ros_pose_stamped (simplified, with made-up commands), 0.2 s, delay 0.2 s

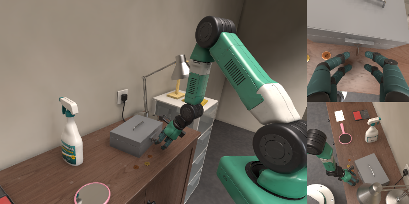R 256 -433 45, 31 -43 -85, -51 -83 24, 35, tips 19 -26 146, 18 25 147, -18 24 147, -18 -24 147. Camera 472 326 534, -18 -92 -34, -98 16 10
pose: {position: {x: 0.2564, y: -0.4329, z: 0.0451}, orientation: {x: 0.932, y: -0.233, z: 0.210, w: 0.180}}
gripper: {position: 0.0350}
thumb: {thumb_x: 0.0186, thumb_y: -0.0262, thumb_z: 0.1465}
index: {index_x: 0.0184, index_y: 0.0249, index_z: 0.1467}
middle: {middle_x: -0.0184, middle_y: 0.0241, middle_z: 0.1465}
ring: {ring_x: -0.0184, ring_y: -0.0242, ring_z: 0.1466}

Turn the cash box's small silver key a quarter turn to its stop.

pose: {position: {x: 0.2232, y: -0.4142, z: 0.1231}, orientation: {x: 0.915, y: -0.282, z: 0.267, w: 0.107}}
gripper: {position: 0.0647}
thumb: {thumb_x: 0.0185, thumb_y: -0.0404, thumb_z: 0.1464}
index: {index_x: 0.0184, index_y: 0.0403, index_z: 0.1466}
middle: {middle_x: -0.0184, middle_y: 0.0397, middle_z: 0.1465}
ring: {ring_x: -0.0184, ring_y: -0.0398, ring_z: 0.1465}
